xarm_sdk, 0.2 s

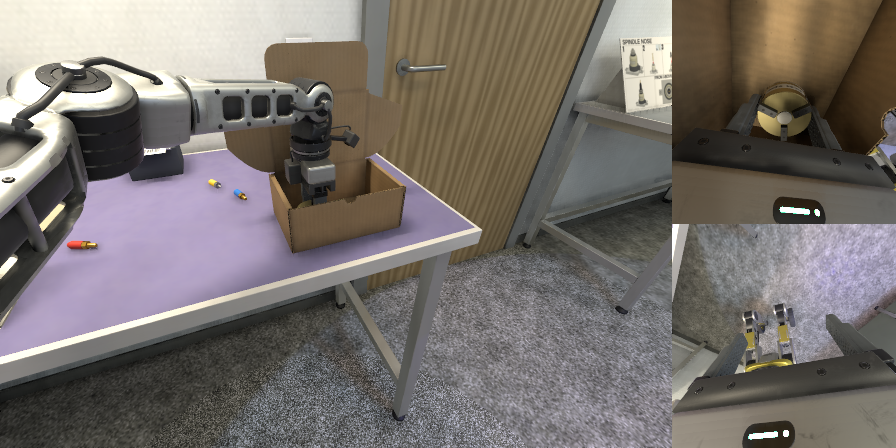R 354 -194 271, 0 0 -100, 0 -100 0, 110. L 587 226 28, 0 0 -100, -77 -64 0, 65. Base. Head 18 34. Camera 124 28 347, 78 26 -56, 31 -95 0
right.set_servo_cartesian([354.1, -194.0, 271.4, -180.0, 0.0, 0.0])
right.set_gripper_position(850)
left.set_servo_cartesian([587.4, 226.4, 27.7, -179.9, 0.1, -49.9])
left.set_gripper_position(499)
base.move(0.0, 0.0, 0.0)
head.move(18.3, 34.3)

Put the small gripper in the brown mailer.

right.set_servo_cartesian([353.7, -194.1, 271.5, -180.0, 0.0, 0.0])
left.set_servo_cartesian([586.5, 226.3, 27.7, -179.9, 0.1, -49.9])
left.set_gripper_position(607)
base.move(-0.1, 0.0, 0.0)
head.move(18.2, 34.4)
